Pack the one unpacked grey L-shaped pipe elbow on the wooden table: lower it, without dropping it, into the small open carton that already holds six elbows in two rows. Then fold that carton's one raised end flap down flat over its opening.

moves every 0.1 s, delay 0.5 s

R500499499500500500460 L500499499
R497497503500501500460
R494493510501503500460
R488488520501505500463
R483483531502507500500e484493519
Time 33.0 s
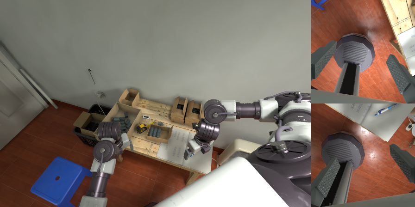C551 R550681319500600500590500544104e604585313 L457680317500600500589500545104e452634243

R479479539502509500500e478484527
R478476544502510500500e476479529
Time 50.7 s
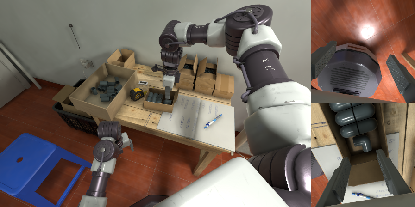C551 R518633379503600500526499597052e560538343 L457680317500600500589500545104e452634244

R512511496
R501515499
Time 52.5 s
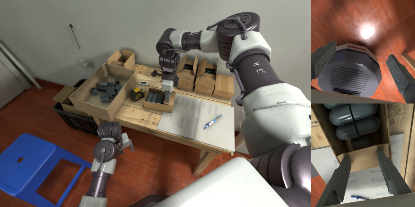C551 R517644379505600499526500597052e555546344 L457680317500600500589500545104e452634243

R500492499
R500482499e499488499
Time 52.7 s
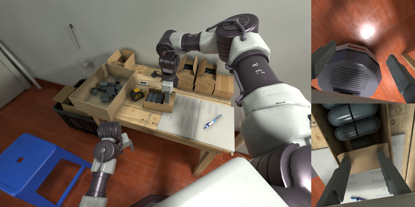C551 R517645379504600499526500597052e555547344 L457680317500600500589500545104e452634243

R500467497e501480498
R501457493500500500528e505473496
R501452490e505466494
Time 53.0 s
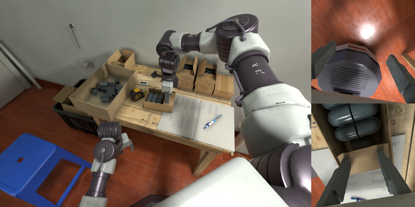C551 R517645379504600499526500597052e555547345 L457680317500600500589500545104e452634243

R503454488e506465492
R502464489500500499500e503472493
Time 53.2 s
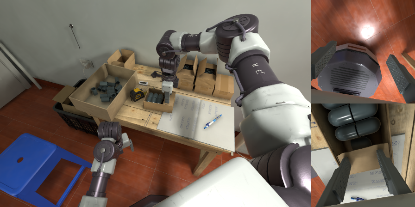C551 R517643379504600499526500597052e555544344 L457680317500600499589500545104e452634243

R501476492e500479494
R500487496
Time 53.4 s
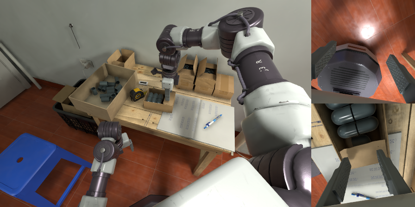C551 R517636378504600499526500597052e557538343 L457680317500600500589500545104e452634243

hold
R500499499
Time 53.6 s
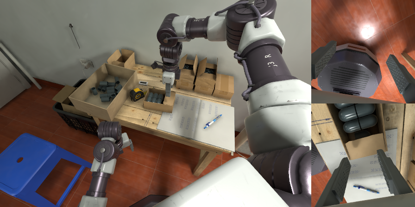C551 R518626377504600499526500597061e559531342 L457680317500600500589500545104e452634243

hold
hold
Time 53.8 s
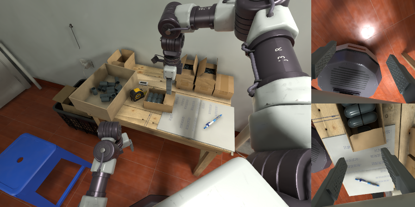C551 R518620375505600500526499597078e560526340 L457680318500600500589500545104e452634244

hold
hold
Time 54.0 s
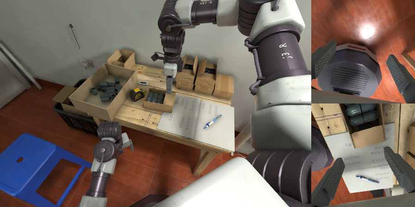C551 R518617374505600499526499597080e559525340 L457680317500600500589500545104e452634244

hold
hold
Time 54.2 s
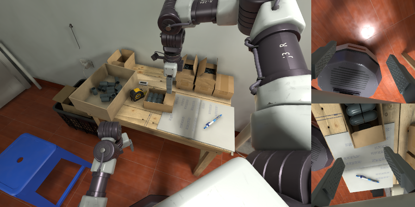C551 R518618374505600499526500597080e559525340 L457680317500600500589500545104e452634243

hold
hold
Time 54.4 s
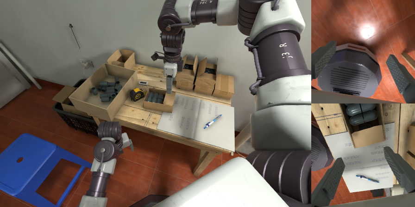C551 R518618374505600499526500597080e559525340 L457680317500600500589500545104e452634243

hold
hold
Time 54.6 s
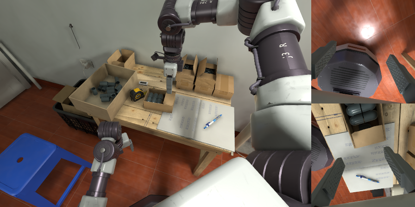C551 R518618374505600499526500597080e559525340 L457680317500600500589500545104e452634243

hold
hold
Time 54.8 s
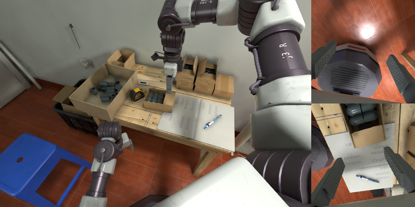C551 R518618374505600499526500597080e559525340 L457680317500600500589500545104e452634243

hold
hold
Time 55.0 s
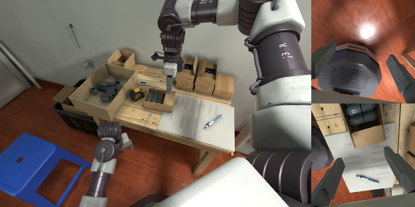C551 R518618374505600499526500597080e559525340 L457680317500600500589500545104e452634243

done
